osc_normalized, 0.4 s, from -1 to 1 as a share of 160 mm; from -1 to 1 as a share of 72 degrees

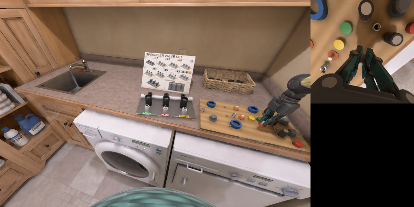R 606 -566 82, 0 1 -100, -98 -21 0, 11. Base. Camera 134 7 558, 76 7 -65, 10 -100 0

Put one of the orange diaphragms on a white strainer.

[0.143, 0.462, 0.181, -0.002, 0.002, 0.144, 0.99, 0.000, 0.000, 0.000]
